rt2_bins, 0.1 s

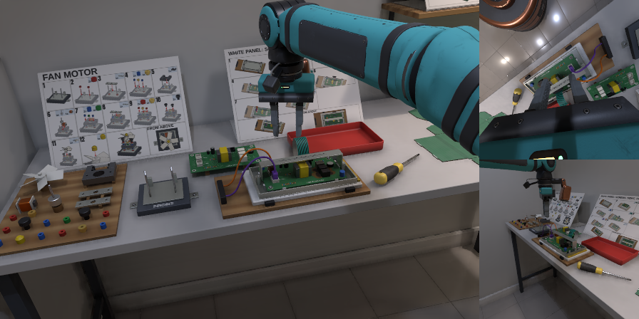R 556 233 196, 0 0 -100, 15 99 0, 38. Camera -210 266 566, 86 9 -50, 5 -100 -8

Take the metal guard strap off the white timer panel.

0 136 123 126 128 128 103 167
